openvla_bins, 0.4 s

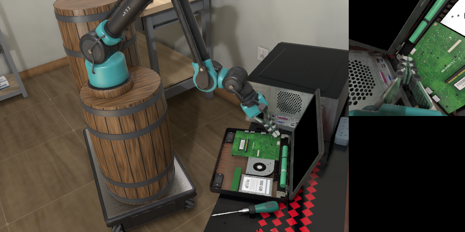R 372 58 1249, 62 73 29, -78 59 21, 0. Camera 841, -10 -82 -57

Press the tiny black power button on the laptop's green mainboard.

91 96 101 129 129 127 88
